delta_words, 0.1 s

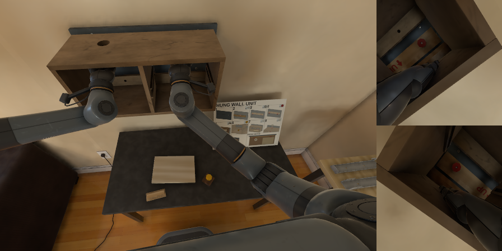R -17 199 518, -4 -90 44, -9 44 89, 28, tips 58 104 73, 33 143 96, 6 153 101, -22 145 96. L -284 201 486, -5 -90 44, 8 -44 -89, 28, tips 57 -103 74, 33 -143 97, 6 -153 102, -22 -144 98. Base. Head -9 52. Camera 868, 0 79 62, 100 0 0

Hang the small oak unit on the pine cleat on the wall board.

R right 2 up 5 near 1 tipaway 1 tipright 1 close 2t501499500i500498502m500496505r500498502 L right 2 up 6 near 1 tipaway 1 tipleft 1 close 2t502501500i500502501m500503504r500500497 B500500500
